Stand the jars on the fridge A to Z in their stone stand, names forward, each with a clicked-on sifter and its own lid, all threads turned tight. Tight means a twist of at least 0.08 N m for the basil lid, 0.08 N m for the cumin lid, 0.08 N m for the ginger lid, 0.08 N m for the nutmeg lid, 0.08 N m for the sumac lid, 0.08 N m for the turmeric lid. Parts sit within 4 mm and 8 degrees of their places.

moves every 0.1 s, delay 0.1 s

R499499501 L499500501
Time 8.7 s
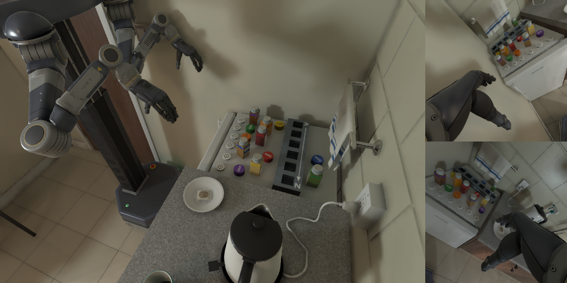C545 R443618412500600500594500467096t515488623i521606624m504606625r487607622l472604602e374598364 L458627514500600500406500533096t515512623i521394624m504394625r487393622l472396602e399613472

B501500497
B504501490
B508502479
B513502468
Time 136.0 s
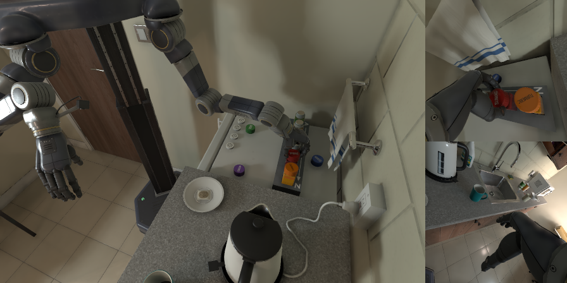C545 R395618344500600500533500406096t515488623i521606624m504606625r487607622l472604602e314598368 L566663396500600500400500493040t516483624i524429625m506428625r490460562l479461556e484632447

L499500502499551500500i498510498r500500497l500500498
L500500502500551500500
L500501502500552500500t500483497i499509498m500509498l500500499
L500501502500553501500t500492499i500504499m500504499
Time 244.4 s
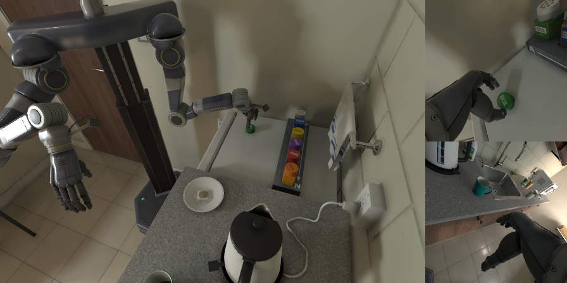C545 R395633344500600500533500406096t515488623i521606624m504606625r487607622l472604602e314614368 L534679465500600500454500411055t515488625i524418625m506418625r490459566l478461560e449654456

L499521501t500496500i500504500m500504500
L500521501i500505500m500505500
L500516501t500496500i500505500m500505500
L499509501t500496500i500505500m500505500
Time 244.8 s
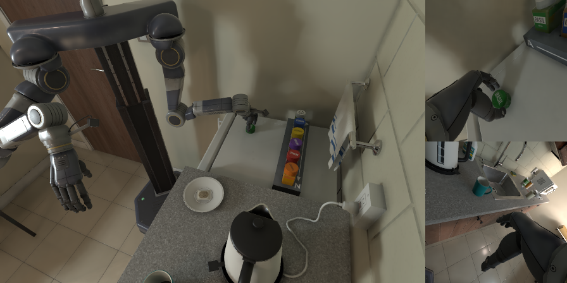C545 R395633344500600500533500406096t515488623i521606624m504606625r487607622l472604602e314614368 L534686465500600500454500411048t515485625i523422625m506421625r490459566l478461560e446654456

L499503500t500496500i500505500m500505500
L500501500t500496500i500505500m500505500
Lt500501500i500499500m500502500
L500500501t501493499i500503499m500502499
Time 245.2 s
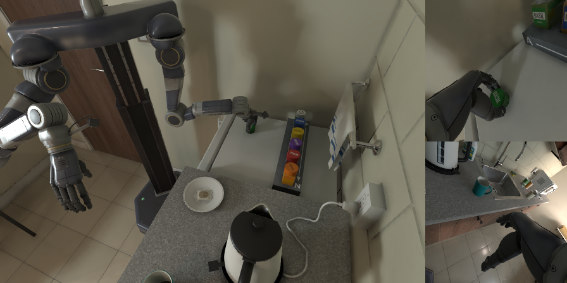C545 R395633344500600500533500406096t515488623i521606624m504606625r487607622l472604602e314614368 L533688465500600500454500411042t515484625i524426626m506426626r490459566l478461560e445654456

Lt501485497i499507498m500505498r500500497l501499498
L500498501t501479496i499510498m500508497l501499497
L502489501500499500500t501481496r500500497
L508478501t501481496i499510498m500509497r500500497l501499498
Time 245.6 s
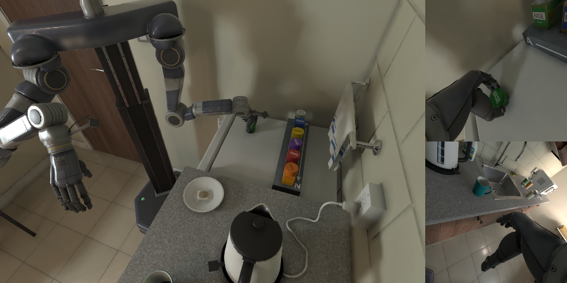C545 R395633344500600500533500406096t515488623i521606624m504606625r487607622l472604602e314614368 L533687465500600500455500411040t515481624i524426625m506427625r490459563l479460557e446654456

L522469499500498500500m500509498l501499498
L536465498500496500500r500500497l500500498
L546466498500496500500l500500498e565493508
L550469498499495500500r500499497l500500498e566486508
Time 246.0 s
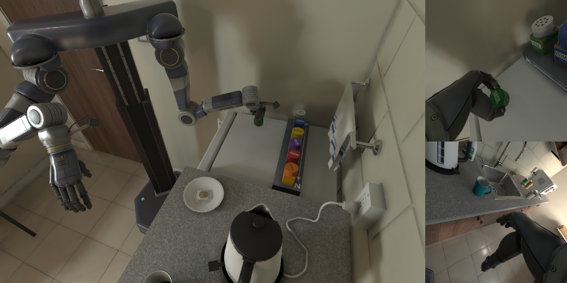C545 R395633344500600500533500406096t515488623i521606624m504606625r487607622l472604602e314614368 L545673464500600500458500409040t515481624i524427625m506427625r490459560l479460555e460654457

L551471499500495500500
L552471497500495500500r500499498l500499498
L553472497500495499500
L552474496500495499500
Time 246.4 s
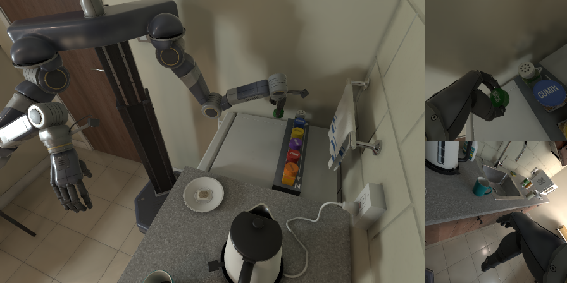C545 R395633344500600500533500406096t515488623i521606624m504606625r487607622l472604602e314614368 L568661463499600500466500406040t515481624i524427625m506427625r490458557l478459552e488646459

L548479497499495499500r500499499l500499499
L542486498499496499500
L529497499500497499500
L515505499
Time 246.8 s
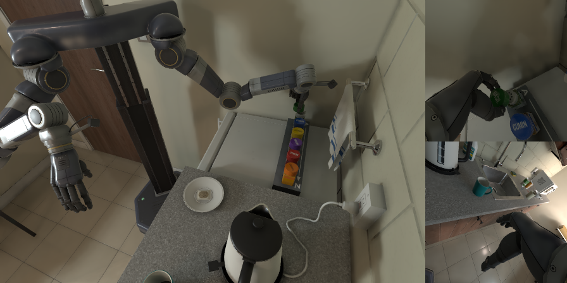C545 R395633344500600500533500406096t515488623i521606624m504606625r487607622l472604602e314614368 L588654461499600500472499404040t515481624i524427625m506427625r490458556l478458551e508631455

L505507501
L500504501
hold
hold
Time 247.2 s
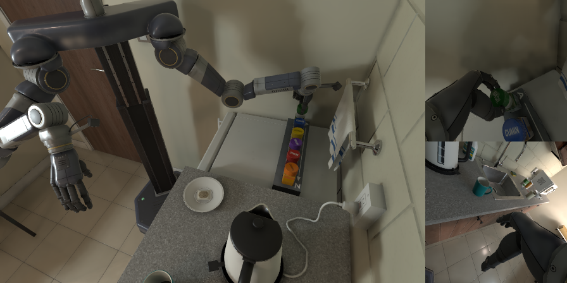C545 R395633344500600500533500406096t515488623i521606624m504606625r487607622l472604602e314614368 L591656461500600500473500404040t515481624i524427625m506427625r490458556l478458551e510628454

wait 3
L498499501
hold
L498498501
hold
hold
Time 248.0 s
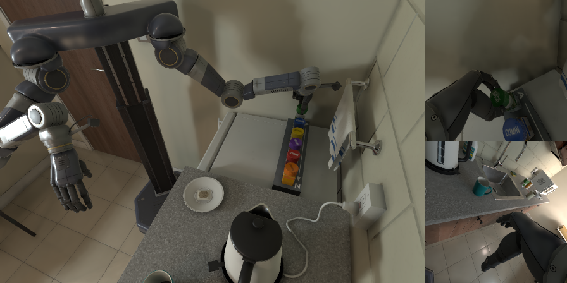C545 R395633344500600500533500406096t515488623i521606624m504606625r487607622l472604602e314614368 L591656461500600500473500404040t515481624i524427625m506427625r490458556l478458551e510629454

L499500503493500502500
L500501506487500504500
L500502506488500503500
L499502503493500501500
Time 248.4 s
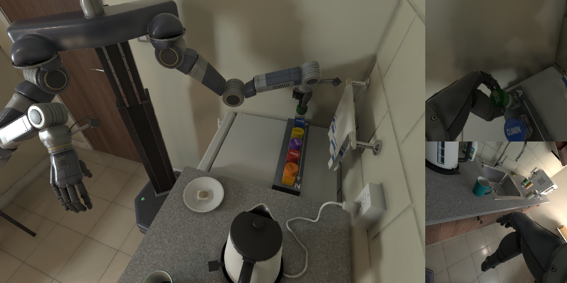C545 R395633344500600500533500406096t515488623i521606624m504606625r487607622l472604602e314614368 L591657462496599488473488405040t515481624i524427625m506427625r490458556l478458551e511628455

L498502499
L498502497
L498504497503500499500
L498506498507500499500
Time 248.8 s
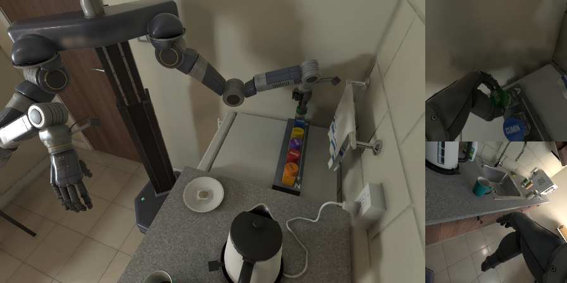C545 R395633344500600500533500406096t515488623i521606624m504606625r487607622l472604602e314614368 L590658461496599485473484405039t515481624i524427625m506427625r490458556l478458551e511628455

L498507498510500498500
L498507498511500497500e495506500
L498506499507500497500
L499504500
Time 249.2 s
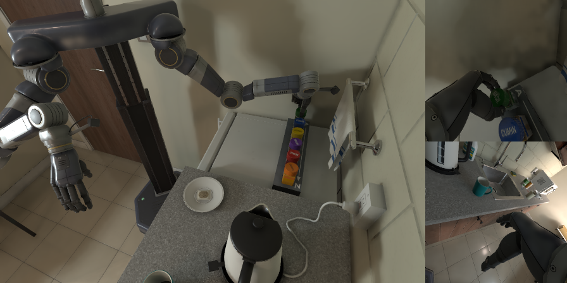C545 R395633344500600500533500406096t515488623i521606624m504606625r487607622l472604602e314614368 L590662461499600499473499404039t515481624i524427625m506427625r490458556l478458551e509630454

L499502501
L498501501500500500500
hold
hold
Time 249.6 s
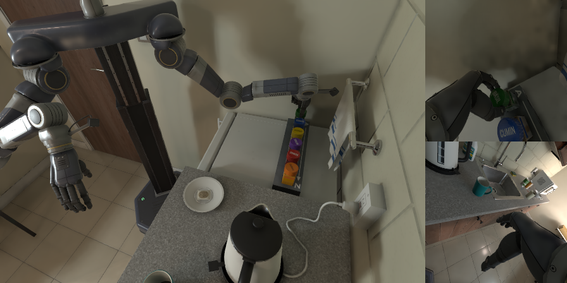C545 R395633344500600500533500406096t515488623i521606624m504606625r487607622l472604602e314614368 L590662461501600500473500404039t515481624i524427625m506427625r490458556l478458551e509630454

L499501501500522501500
L500501502500545501500
L499501502499554500500t503481496
L498502502499554500500
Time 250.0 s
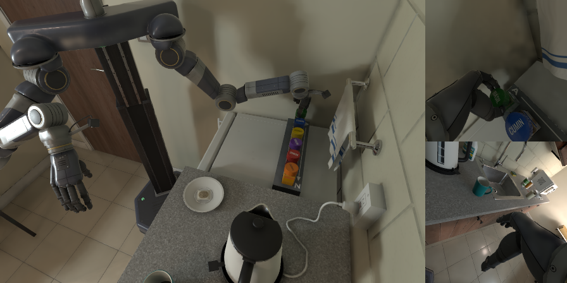C545 R395633344500600500533500406096t515488623i521606624m504606625r487607622l472604602e314614368 L591662461499600500436500423039t515481624i524427625m506427625r490458556l478458551e503636458

L499502501500554500500e477513523
L499502501500555500500t500486497i499508499m500507498
L498502501500555500500t500495500i500503500m500502500
L499501501499551499500t499501500i500499500m500499500
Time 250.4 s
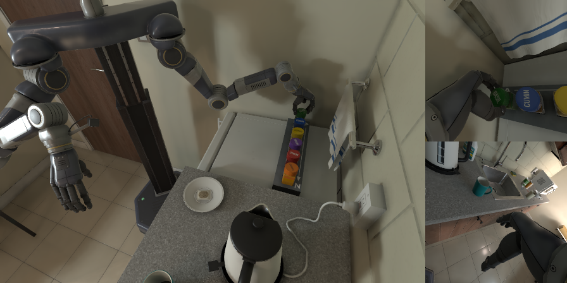C545 R395633344500600500533500406096t515488623i521606624m504606625r487607622l472604602e314614368 L590662461499600500400499493040t517481624i524426625m506427625r490458556l478458551e494641468

L499500501499533499500t500502500i500498500m500498500
L498499501499511500500t500503500i500497500m500497500
L498499501500484500500t500504500i500496500m500496500
L499498501500462500500t499503500m500495500r500501502l501502502
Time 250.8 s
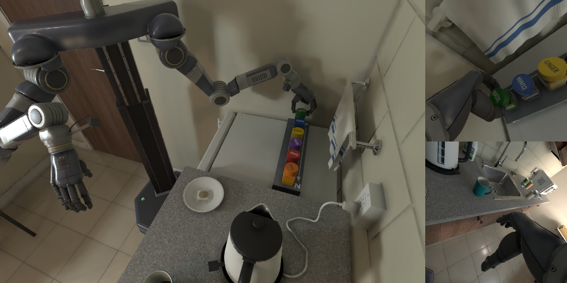C545 R395633344500600500533500406096t515488623i521606624m504606625r487607622l472604602e314614368 L590663461499600500404499528046t517484624i524423625m506424625r490458556l478458551e495640473

L499498500500452500500r500502506l500501503e498504484
L499498500500450499500r500500505l501502505
L499498501500450499500t499500500i499499500r500501503l500501503
L500498501500450500500r500500502
